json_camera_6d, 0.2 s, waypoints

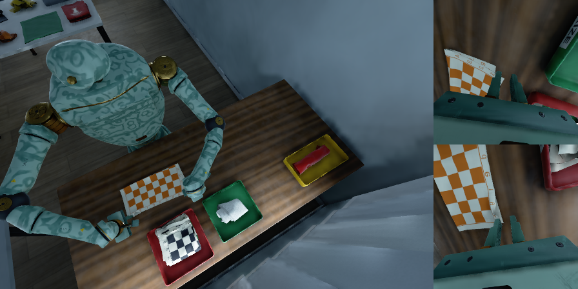R -394 350 896, 5 16 99, 45 88 -17, 20. L -127 223 954, -19 30 94, 50 85 -17, 20. Base. Camera 1005, 0 -42 -91
{"right": {"position": [-0.394, 0.350, 0.896], "rotation": [0.892, -0.451, 0.024, 0.449, 0.878, -0.167], "gripper": 0.020}, "left": {"position": [-0.127, 0.223, 0.954], "rotation": [0.844, -0.437, 0.311, 0.501, 0.849, -0.168], "gripper": 0.020}, "base": [0.000, 0.000, 0.000]}

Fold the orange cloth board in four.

{"right": {"position": [-0.393, 0.346, 0.883], "rotation": [0.907, -0.420, 0.037, 0.417, 0.879, -0.231], "gripper": 0.020}, "left": {"position": [-0.127, 0.218, 0.942], "rotation": [0.844, -0.449, 0.295, 0.518, 0.825, -0.226], "gripper": 0.020}, "base": [0.000, 0.000, 0.000]}
